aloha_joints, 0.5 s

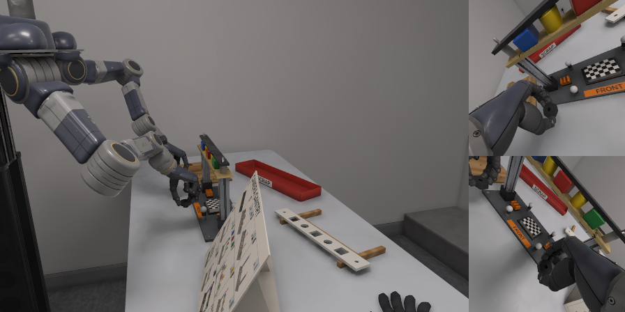R joints 42 53 -112 103 16 -60 62, 429 -43 864, 0 0 -100, 93 36 0, 26, tips 15 26 124, 24 66 125, 6 68 125, -10 43 56, -22 42 51. L joints 47 81 -135 109 20 -65 119, 429 225 863, -1 0 -100, -93 -37 1, 27, tips 15 -27 124, 23 -70 125, 6 -68 126, -10 -43 56, -22 -42 51. Torso joints 659. Base. Camera 334 -1144 1340, 22 93 -29, 97 -24 -2
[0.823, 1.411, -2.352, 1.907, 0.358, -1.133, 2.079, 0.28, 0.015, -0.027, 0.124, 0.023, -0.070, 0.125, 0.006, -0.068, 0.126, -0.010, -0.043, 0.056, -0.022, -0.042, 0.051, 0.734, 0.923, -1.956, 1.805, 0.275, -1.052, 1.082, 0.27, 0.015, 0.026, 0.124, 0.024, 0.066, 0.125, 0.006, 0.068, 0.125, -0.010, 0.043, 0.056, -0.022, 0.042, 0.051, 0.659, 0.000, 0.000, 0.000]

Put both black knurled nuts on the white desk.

[1.045, 1.155, -2.446, 1.762, -0.008, -0.858, 1.771, 0.12, 0.016, -0.043, 0.119, 0.023, -0.061, 0.123, 0.006, -0.060, 0.123, -0.011, -0.042, 0.056, -0.021, -0.041, 0.051, 0.689, 0.642, -2.000, 1.626, -0.063, -1.195, 1.406, 0.12, 0.015, 0.042, 0.120, 0.023, 0.060, 0.123, 0.006, 0.060, 0.122, -0.010, 0.042, 0.056, -0.021, 0.042, 0.051, 0.659, 0.000, 0.000, 0.000]
